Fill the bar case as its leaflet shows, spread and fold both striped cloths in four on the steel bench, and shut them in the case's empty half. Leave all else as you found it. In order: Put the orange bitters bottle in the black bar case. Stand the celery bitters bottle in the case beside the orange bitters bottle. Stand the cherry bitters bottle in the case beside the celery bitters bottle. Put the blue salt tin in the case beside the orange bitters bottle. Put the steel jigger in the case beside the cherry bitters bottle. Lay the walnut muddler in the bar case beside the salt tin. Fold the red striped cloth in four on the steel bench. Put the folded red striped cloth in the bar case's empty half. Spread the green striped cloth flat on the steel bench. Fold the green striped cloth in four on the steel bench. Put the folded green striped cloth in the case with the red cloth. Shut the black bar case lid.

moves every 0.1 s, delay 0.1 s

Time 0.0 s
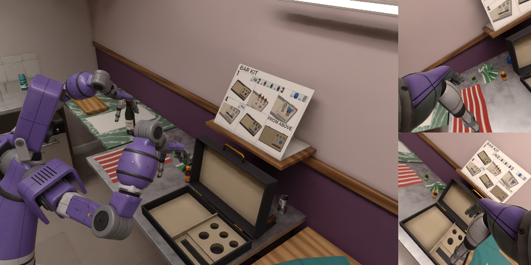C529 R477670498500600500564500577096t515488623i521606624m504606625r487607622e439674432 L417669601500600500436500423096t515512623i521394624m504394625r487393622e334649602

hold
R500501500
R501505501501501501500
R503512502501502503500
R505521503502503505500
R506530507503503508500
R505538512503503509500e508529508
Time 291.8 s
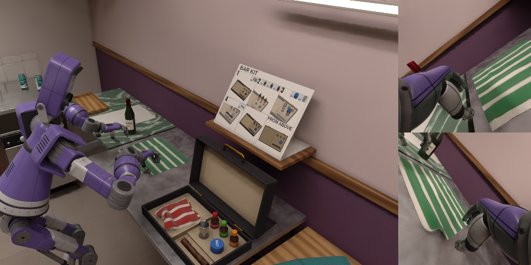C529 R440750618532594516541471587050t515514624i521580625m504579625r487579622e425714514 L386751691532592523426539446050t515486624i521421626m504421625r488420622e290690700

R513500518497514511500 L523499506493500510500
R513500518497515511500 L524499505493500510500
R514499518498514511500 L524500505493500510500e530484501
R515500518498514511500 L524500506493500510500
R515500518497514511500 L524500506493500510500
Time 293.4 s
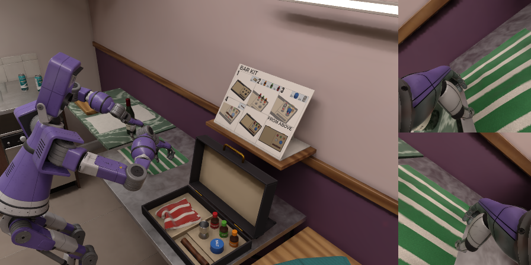C529 R452752634499600500581501559050t515514624i521580625m504579625r487579622e431718545 L407752695500600500419500441050t515486624i521421626m504421625r488420622e318680699

R500530499 L501529498500501501500e508512499
R500529500 L501529500e507512499
R500522500 L500523500500500500500e505510499
R500512500 L500512500
R500505500 L499505500
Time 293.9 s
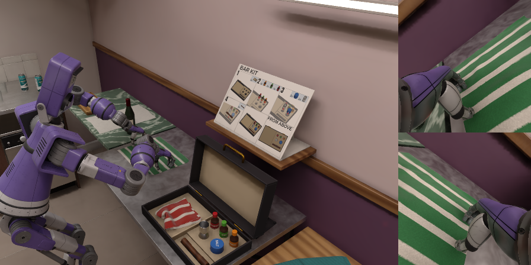C529 R452763634500600500581500559050t515514624i521580625m504579625r487579622e429722544 L408763695500600500419500442049t515486624i521421626m504421625r488420622e321685699

hold
hold
R500504500499500501500t500502501i500497501m500498501r500497500 L499505500500500500500t500498501i500503500m500502501r500503500
Rt500505500i500495500m500496500r500495500 Lt500496501i500505500m500505501r500505500
Rr500495500 Li500506500m500505500r500506500
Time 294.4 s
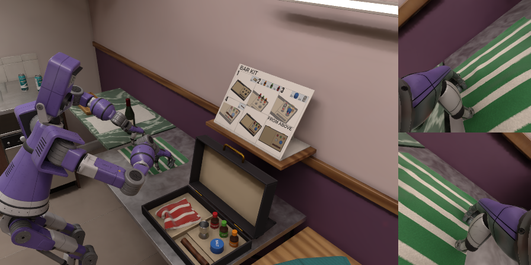C529 R452763634500600500581500559047t515516624i521578626m504577625r487577622e429722544 L408763695501600501419501442047t515485624i521423626m504423626r488423622e320685699

Rt500505500i500494500m500495500r500495500 Lt500495500i500506500m500506500r500506500
Rt500504500i500495500r500495500 Lt500495500i500506500m500505500r500506500
Rt500504500i500495500m500496500r500495500 Lt501495500i500506500m500505500r500506500
Rt500504500i500495500m500496500r500495500 Lt501495500i500506500m500505500r500506500
Rt500504500i500495500m500496500r500495500 Lt501494500i500506500m500505500r500506500
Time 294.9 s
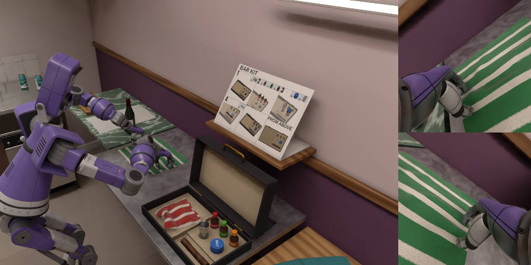C529 R452763634500600500581500559035t515521624i521571625m504571625r487569622e429722544 L408763695501600500419501442035t514481625i521432626m504431625r488432622e320685699

Rt500504500i500495500m500496500r500495500 Lt501494500i500506500m500505500r500506500
Rt500504500i500495500m500496500r500495500 Lt500494500i500506500m500505500r500506500
Rt500504500i500495500m500496500r500495500 Lt500494500i500506500m500505500r500506500
Rt500504500i500495500m500496500r500495500 Lt500493500i500506500m500505500r500506499
Rt500505500i500495500m500496500r500495500 Lt501493500i500506500m500505500r500506499
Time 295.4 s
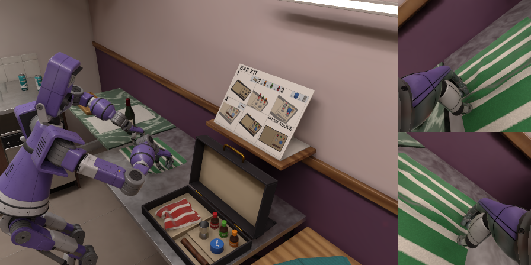C529 R452763634500600500581500559023t515526624i521564625m504565625r487561622e429722544 L408763694501600500419501442019t514474625i521441626m504439625r488442622e320685699

Rt500505500i500495500m500496500r500494500 Lt501493500i500506500m500505500r500506500
Rt500505500i500495500m500496500r500494500 Lt501493500i500507500m500505500
Rt500505500i500495500m500496500r500494500 Lt500493499i500507499m500505500r500505500
Rt500505500i500495500m500496500r500494500 Lt500493499i500507498m500505500r500506500
Rt500505500i500495500m500496500r500494500 Lt500494500m500505500
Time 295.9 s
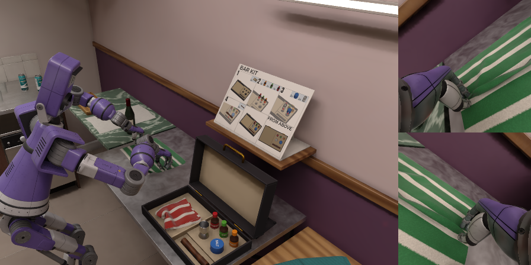C529 R452763634500600500581500559011t515532625i521557626m504559625r487553622e429722544 L408763695501600500419501442003t515466624i522449626m504447625r487450622e320685699

Rt500506500i500494500m500496501r500494500 Lt500499500m500505500
R500504500t500506500i500494500m500496501 L499504501i499501500m500505500
R500499500t500506500i500493499m500495500 L499499501t501492498i499504499m500501499
R500492499t501504499i500493498m500494499 L499492501t502483495i498509497m500502498
R501482499t501502499m500494499 L500483500t503476491i498514494m501504497
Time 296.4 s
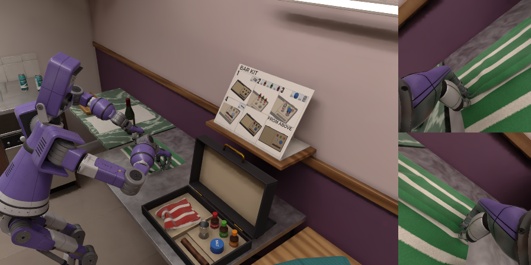C529 R452762634499600499581501559000t515536625i521550626m504553626r487547622e429722544 L407762695500600500419500442000t515464625i521450626m504450625r488453622e320685699

R501476499499500500500m500494500 L500477500500500500500t503476491i498514494m501506497
R500478500t501509498m500500499 L500479499
R500485500t502518495i499493497m500498498 L499485501
R500492500500500501500t503525491i498488495m500496496 L500492501
Rt503526490i498486494 L500497500
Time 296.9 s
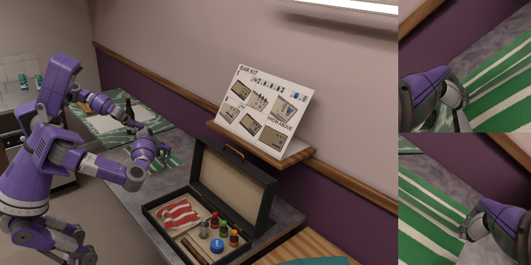C529 R452753634499600499581502559000t514536625i520549625m504550625r487547622e430718545 L407753695500600500419500441000t513463624i517449625m504450625r488453622e318681699

hold
hold
hold
R503490502501500498500 L502491503501500499500e501492499
R506478505502500497500 L505479505502499498500
R509464507503500495500 L509465507503499496500
